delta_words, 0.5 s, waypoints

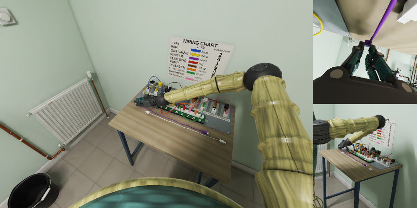R -139 629 674, -78 47 41, -46 0 -89, 15. Base. Camera 684, 0 69 72, 100 0 0

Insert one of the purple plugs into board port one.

R right 45 up 107 away 16 tipnear 14 tipright 26 close 7 B500500500
